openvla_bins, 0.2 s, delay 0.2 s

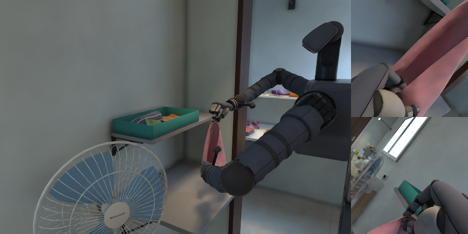R 188 17 1236, -53 81 -24, -60 -56 -57, 0, tips 15 38 123, 17 52 125, 7 44 67, -10 41 59, -22 41 54. L 202 243 1203, 67 24 70, 69 14 -71, 2, tips 15 -34 124, 16 -59 126, 6 -43 75, -10 -40 66, -21 -39 60. Base. Camera 1419, 0 -98 -21

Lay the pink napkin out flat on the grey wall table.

128 128 128 128 128 128 0 128 128 128 128 128 128 128 128 128 128 128 128 128 128 128 127 128 127 128 128 128 0 128 126 127 128 130 128 128 128 127 128 128 127 128 128 127 128 128 128
